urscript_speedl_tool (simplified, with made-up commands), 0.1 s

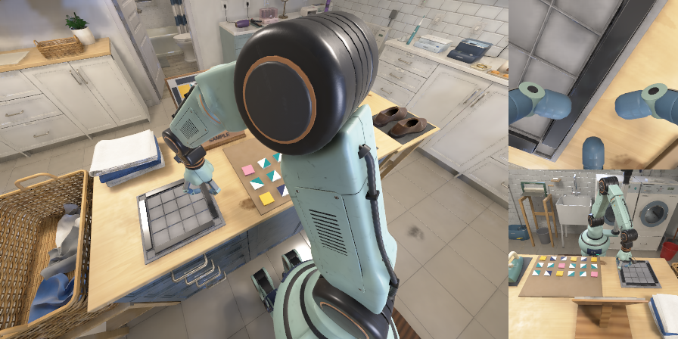R -177 540 323, 0 100 0, 88 0 47, 38, tips 0 -27 133, 23 13 133, -23 13 133. Base. Camera 601, 0 79 61, 100 0 0

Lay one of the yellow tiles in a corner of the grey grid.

speedl(in_tool([0.000, 0.000, 0.000, 0.00, 0.00, 0.00]), a=5)
rq_move(103)
set_thumb([0.000, -0.176, 0.052])
set_index([0.135, 0.083, 0.051])
set_middle([-0.140, 0.083, 0.052])
set_base([0.000, 0.000, 0.00])
